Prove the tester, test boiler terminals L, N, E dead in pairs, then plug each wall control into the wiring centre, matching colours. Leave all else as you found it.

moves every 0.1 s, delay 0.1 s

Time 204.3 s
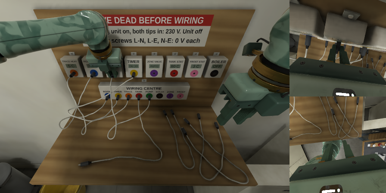C539 R552558300499599515600500508032e621511270 L466564367501590544600500498012e409519298 E500539

hold
hold
hold
hold
hold
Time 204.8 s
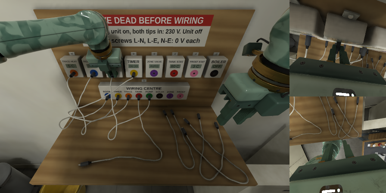C539 R552558300499599514600500508032e621511271 L466564367501590544600500498012e410519298 E500539

hold
hold
hold
hold
hold
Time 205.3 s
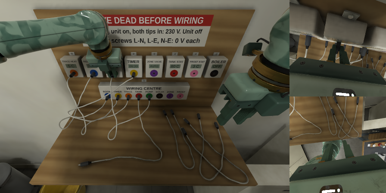C539 R552558300499599514600500508032e621511271 L466564367501590544600500498012e410519298 E500539

R501522515504495501500 L500501505502500500500
R501543525508491501497 L500500501500500499516
R501550527509490501500 L501500500
R500549526510490502500 L500498498501501500514
R500548524511489503500 L500487488
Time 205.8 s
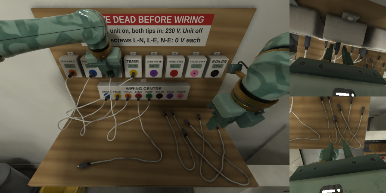C539 R552575308495597524598500521029e622518271 L466564366502590543600499498031e409519296 E500539

R500548523511490503500 L499477479500500500500
R499548522510490503500 L496478467498500500500e486480485
R499547521509491503500 L490484457495501500500e479481480
R499542515507494502500 L485492448493502500500
R499539508504497502500 L482499442491502500500
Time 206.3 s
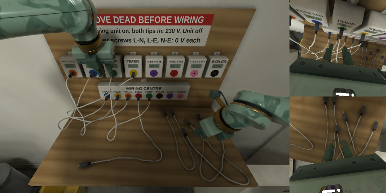C539 R551601321484591538593500538029e625533273 L463556350502592540600499497031e402511290 E500539

R499534504502499501500 L480503440490502501500
R500530502 L480504439490502501500
R500518500 L480504439490502501500
L479503438489503501500
L479503438489503501500
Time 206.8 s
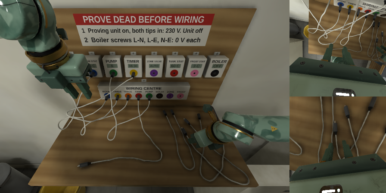C539 R551615323483590540592500539029e624542275 L453557318503597525600499493031e387509276 E500539

L481503443490502501500
L488503464493501501500
L496501487
hold
hold
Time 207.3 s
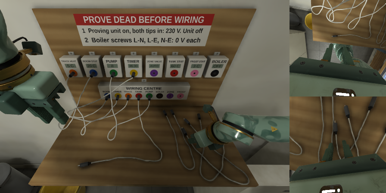C539 R551615323483590540592500539029e624542275 L446559300502599514600499491031e378510265 E500539

R499506500500504500488
R498512500500508500500
R498513502500506500500
R499511503
R500506502
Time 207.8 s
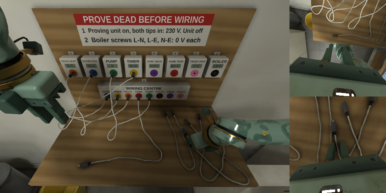C539 R550620323486590541595500532017e622544278 L446559299502599514600499491031e378509265 E500539

R500503501500500500483 L500500499
hold
R500501501
hold
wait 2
R496490495500493500500
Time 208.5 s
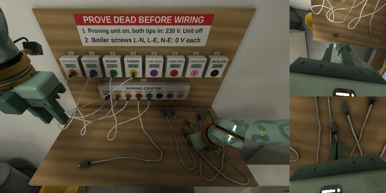C539 R550620324486590541595500532003e622545278 L446559299502599514600499491031e378509265 E500539

R492480487501485500500
R488478477501475500500
R484483468500467500500
R482491465499464500500
R482498465499464500500
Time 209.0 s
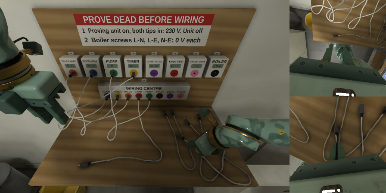C539 R545613314473590535578500563003e625540274 L446559299502599514600499491031e378509265 E500539

R483504467500466501500e496483504
R484508469500468501500e484461518
R489513475500474500500e476461525
R494519482500482499519e478479522
R497516490499490500500e487495514
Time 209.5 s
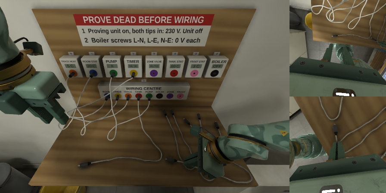C539 R537616298458590513529500596003e620528278 L446559300502599514600499491031e378509265 E500539

R500507496e495500505
hold
R500500499
hold
R500500500500500500505
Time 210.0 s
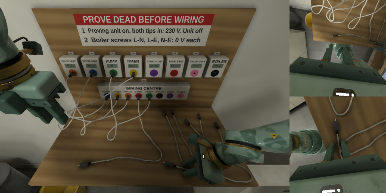C539 R536620295457590509520500598022e617527282 L446559299502599514600499491031e378509265 E500539

R500494500
R499486500500500499504e497484499
R498481499e496479498
R498486499501501500500e496486498
R499494499e498494499
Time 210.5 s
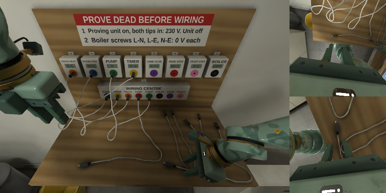C539 R536615295457590509520500598032e616522281 L446559299502599514600499491031e378509265 E500539

R500499500500500500500e500499500
hold
hold
R497483521500514501500
R493466544500528502500
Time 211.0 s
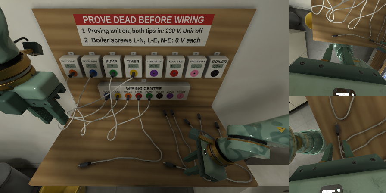C539 R536613295457590509521500598032e616520281 L446559299502599514600499491031e378509265 E500539

R491461554501534502500
R491465556501536502497
R492478559502539502500
R492493562503541501500
R492508561503540501500
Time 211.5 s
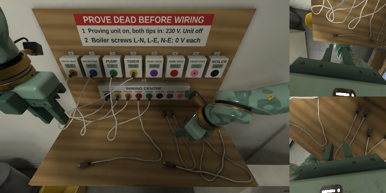C539 R532597323469588534574500567029e610515284 L446559299502599514600499491031e378509265 E500539

R493518556503536501500
R496526544502525501500
R498531533502514500500
R500532524501505500500
R500530518501501500500
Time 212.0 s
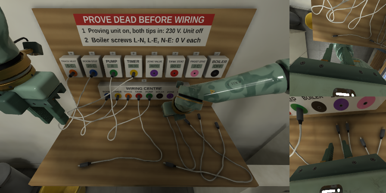C539 R529607350491587549598500518029e592524299 L446559299502599514600499491031e378509265 E500539

R501519510
hold
hold
R500501498
R500502499500499500492
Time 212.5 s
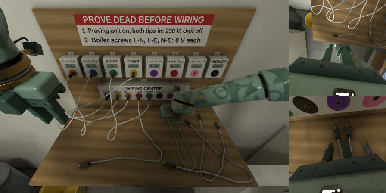C539 R529615355491586549599500517029e589530301 L446559299502599514600499491031e378509265 E500539

R502506498500498500500
R503511497500496500500
R502513499
R501511502
R499506502
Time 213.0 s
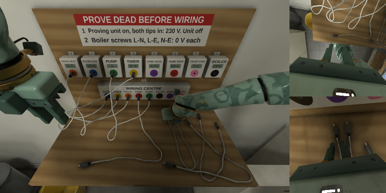C539 R530619355489587549598500521021e590533301 L446559299502599514600499491031e378510265 E500539

hold
R500502501500500500479
hold
hold
hold
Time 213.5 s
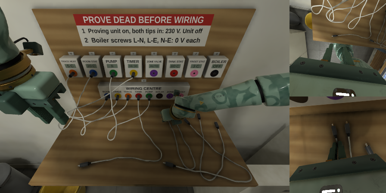C539 R530620355490587549598500521003e589534302 L446559299502599514600499491031e378510265 E500539

hold
hold
R499489497
R499476493500499500500e506481495
R498464489500497500500e508472492
R496459485500495500500e507470491
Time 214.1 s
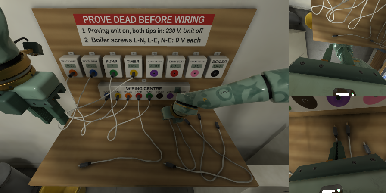C539 R530614353489587549598500522003e591530300 L446559299502599514600499491031e378510265 E500539

R494457484500494500500
R490457483500492500500
R480461480500485500500
R469466477500477500500
R462478472499470500500
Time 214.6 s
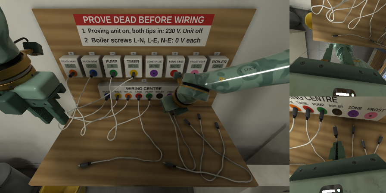C539 R522592344480586546591500541003e595515295 L446559299502599514600499491031e378510265 E500539

R459491468499466500500
R461505466500466501500
R465515465500469501500
R471525466500474501500
R477532470500479500500
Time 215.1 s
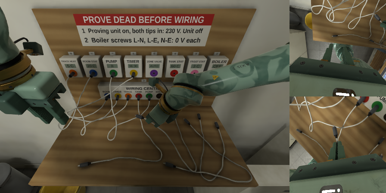C539 R502593326458587527553500585003e590514296 L446559299502599514600499491031e378510265 E500539

R482535474500484500500
R485535477500487501500
R490533483500492501500
R494531490500496500500
R497529494
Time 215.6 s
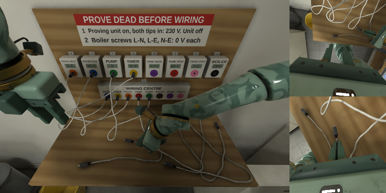C539 R494611315452586516531500595003e583526302 L446559299502599514600499491031e378509265 E500539

R499526497500500500519
R500515498500500500500
hold
hold
hold
hold
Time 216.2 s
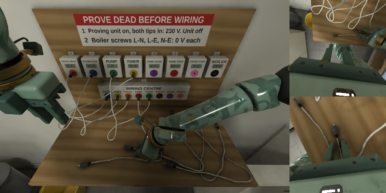C539 R494620313452587515530500595022e581534304 L446559299502599514600499491031e378510265 E500539

R500498500500500500505
R500491500
R500484500500500500505
R500480500
R500480499
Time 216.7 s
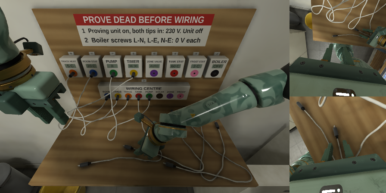C539 R494615314452587515530500595032e582531304 L446559299502599514600499491031e378510265 E500539

R500488499
R500496500
hold
hold
R516486515500511501500
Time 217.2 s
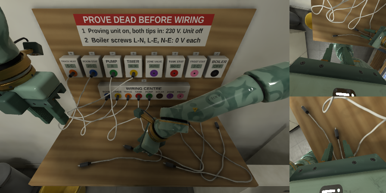C539 R494611313452587515530500595032e582527303 L446559299502599514600499491031e378510265 E500539

R531473531501521501500
R539469537501526501500
R538472537501526501500
R540478539501527501500
R543486541501529501500
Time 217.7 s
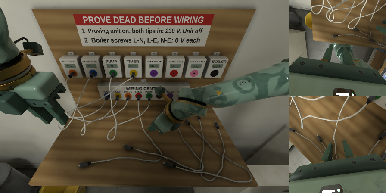C539 R511598330460585534565500576032e594521297 L446559299502599514600499491031e378510265 E500539

R544498541502530501500
R544508540502529501500
R541515538502527500500
R536519536502524500500
R524525530501516500500
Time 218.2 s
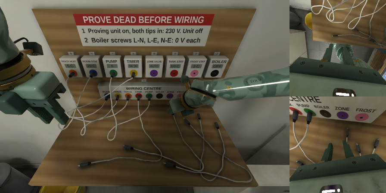C539 R534600352482583552595500532032e602524293 L446559299502599514600499491031e378510265 E500539

R512528523501508500500
R504529519
R500527516
R499517508500500499500
hold
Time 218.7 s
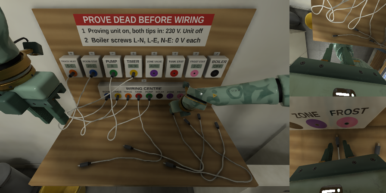C539 R539614364488583554598500521032e598534297 L446559299502599514600499491031e378509265 E500539

R499501499
hold
R499501500500500500496
R498505500500501500500
R497510501500502500500
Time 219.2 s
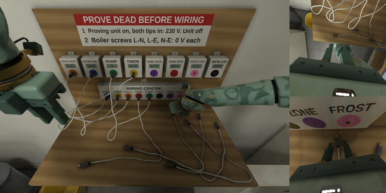C539 R538615364489583555598500521028e597535298 L446559299502599514600499491031e378510265 E500539

R497512503
R498512504
R499507502
hold
R500501500500500500472
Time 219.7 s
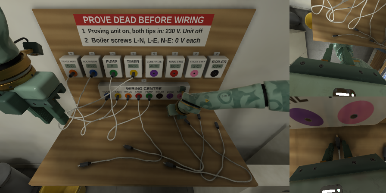C539 R537620365490583555598500519028e594539300 L446559299502599514600499491031e378510265 E500539

hold
hold
hold
hold
hold
R500492493
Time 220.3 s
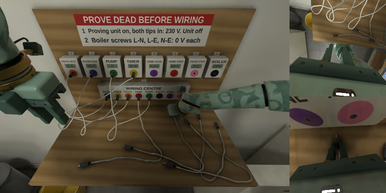C539 R537620365490583555598500519012e594539300 L446559299502599514600499491031e378510265 E500539

R500483485
R498474479500502500500
R496470475500504500500
R494465472500506500500e503471494
R492464473499507500500
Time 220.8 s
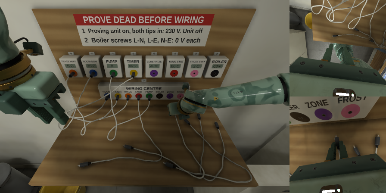C539 R536609355492583555599500515012e598532297 L446559299502599514600499491031e378510265 E500539

R489468487498509500500
R488473505499510500500
R492485519499507500500
R497495524
R500499516
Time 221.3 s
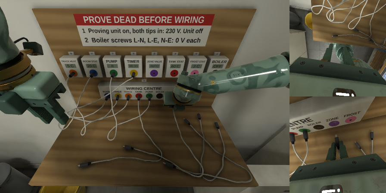C539 R532596355499584554600500501012e593521298 L446559299502599514600499491031e378509265 E500539

R500499505501500500500
R500499500
hold
hold
R501499504
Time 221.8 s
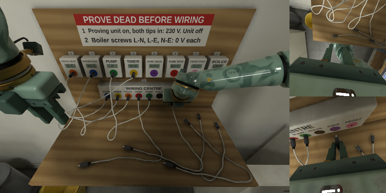C539 R532596358499584555600500501012e591522298 L446559299502599514600499491031e378509265 E500539

R501499508
R500499510
R500499510
R500499511501499500500
R500499511
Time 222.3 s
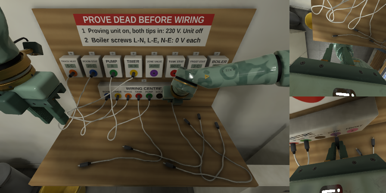C539 R532596363499584555600500501012e590523299 L446559299502599514600499491031e378509265 E500539

R500499513
R500499515
R500499513
hold
hold
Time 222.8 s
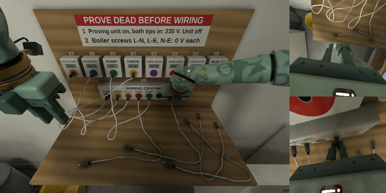C539 R532596366499585553600500502012e588524301 L446559300502599514600499491031e378510266 E500539

hold
R501499505502500500500
R501499501500500500516
R501499500
hold
R501500498
R501498497
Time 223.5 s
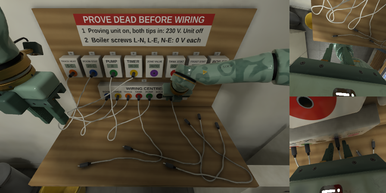C539 R532595366499585553600500501028e589523300 L446559299502599514600499491031e378509265 E500539

R500489491
R502480483500500500504
R511479474499501500500
R523487469498502500500
R536498468497503500500
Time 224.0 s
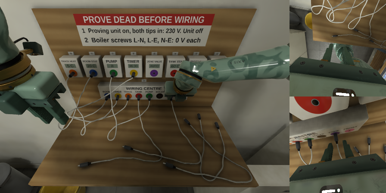C539 R534589359500585553600500501032e594518296 L446559299502599514600499491031e378510265 E500539

R545508469497503500500
R549513471496504500500
R551513475496504500500
R554515482496504499500
R555517488496505500500e534521468
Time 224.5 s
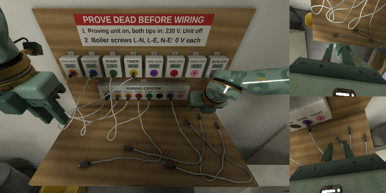C539 R557592343502588548600500495032e614519282 L446559299502599514600499491031e378510265 E500539

R555518495496505500500e529524470
R552519500496504500500e523525475
R539525502497503500500e513521485
R525530502498502499500e506516494
R512533501499501499500e500515503
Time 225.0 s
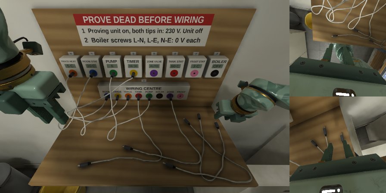C539 R584603341505591542599501488032e628531268 L446559299502599514600499491031e378510265 E500539

R503530502e498511506
R500519500e497506506
hold
hold
hold
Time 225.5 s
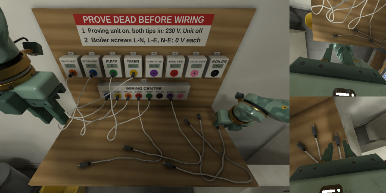C539 R587615341506591541599500487032e628535269 L446559299502599514600499491031e378509265 E500539

R500505502500500500496
R500511504
R500513505
R501511505
R501507502
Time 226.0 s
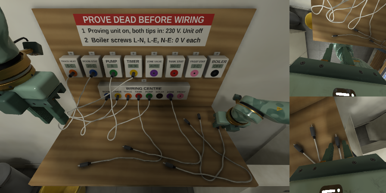C539 R587619343506591541599500487028e626537271 L446559299502599514600499491031e378509265 E500539

hold
hold
R500501500500500500472
hold
hold
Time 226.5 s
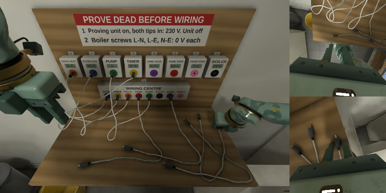C539 R587621344506591541599500487015e626538272 L446559299502599514600499491031e378509265 E500539

hold
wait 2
R500488499
R498474498
R492463491500499500500
R485459483500498500500
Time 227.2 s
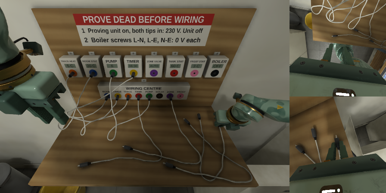C539 R587615343506591541599500487013e627536271 L446559299502599514600499491031e378509265 E500539

R476460480500497500500
R467464482499497500500
R456475489499497500500
R447485495499497500500
R443493500499497500500e468485538
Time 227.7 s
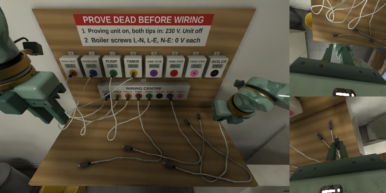C539 R572596335504591541600500492013e626528271 L446559299502599514600499491031e378509265 E500539

R441497502500497501500e462486539
R441497502e459490537
R442497502500498501500e457495534
R442497503500497501500e454497531
R445499505e455500527
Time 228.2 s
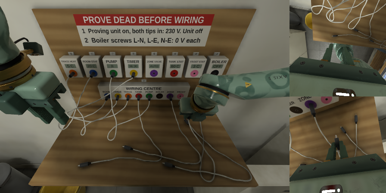C539 R541594336502591541600500496013e605521291 L446559299502599514600499491031e378509265 E500539

R454500516500498500500
R468504527500497500500
R480505535
R490504537501498501500
R497501535
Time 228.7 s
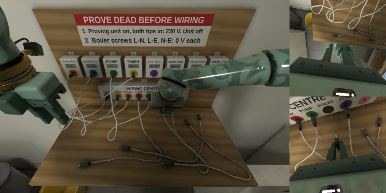C539 R520596346501592540600499500013e584524302 L446559299502599514600499491031e378510265 E500539

R501500531
R502499519
hold
hold
hold
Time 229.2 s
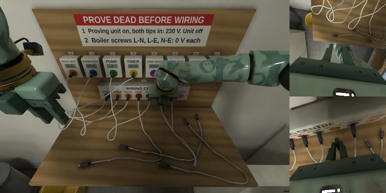C539 R519596359500591541600500501013e580526303 L446559299502599514600499491031e378510265 E500539

R501500500
hold
R501500500
R501500500
hold
hold
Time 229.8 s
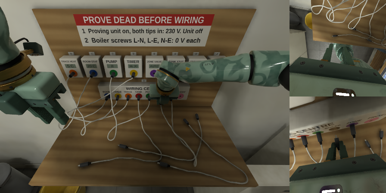C539 R519596359500591541600500501013e580527303 L446559300502599514600499491031e378510265 E500539

hold
R500499504
R500499508
R499499509
R499499509
R500499510
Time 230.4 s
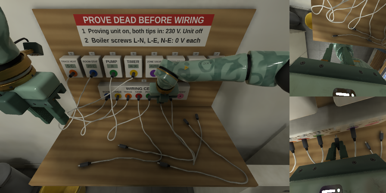C539 R519596362500591541600500501013e579527304 L446559299502599514600499491031e378510265 E500539

R500499511
R500499513
R500499515
R501500514
hold
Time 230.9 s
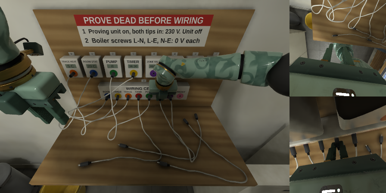C539 R519596367500592539600500501013e576529306 L446559300502599514600499491031e378510266 E500539

hold
hold
R501499505501500500500
R501499500500500500515
R501499499
hold
